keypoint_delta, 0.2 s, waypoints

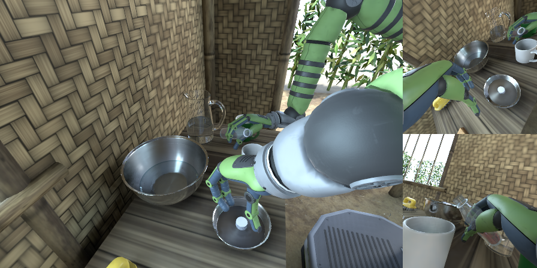R 98 449 589, -71 63 -31, -68 -73 8, 20, tips 15 25 148, 23 63 144, 6 57 145. L 56 327 220, 0 100 0, 70 0 -71, 47, tips 14 -10 146, 23 -72 144, 6 -72 144. Camera 528, -3 56 82, 100 5 0

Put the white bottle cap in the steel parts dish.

R501501498488489507509511504t501512500i499491497m500496499 L500500500503500497497500503t500500501i500501500m500499500
